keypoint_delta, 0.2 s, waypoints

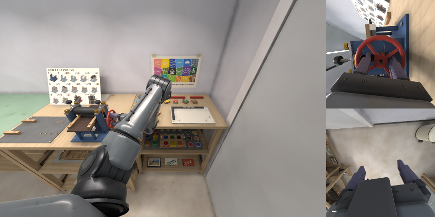R 298 343 -384, 0 100 0, 12 0 -99, 94. L -353 512 573, -95 7 31, -1 97 -25, 53. Base. Head 83 36. Camera 603, 0 59 80, 100 0 0

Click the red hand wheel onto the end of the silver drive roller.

R500500500 L499500500500504499500496501 B500500500 E500500
